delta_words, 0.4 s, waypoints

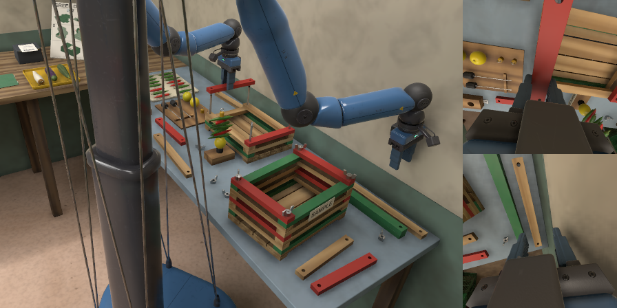R 554 649 1006, 14 99 10, 81 -17 55, 46. L 27 658 1510, -1 100 -1, 56 0 -83, 29. Base. Camera 843, 4 55 84, 100 -7 0

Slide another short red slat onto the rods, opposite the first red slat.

R right 1 down 144 tipaway 0 L down 8 close 29 B500500500
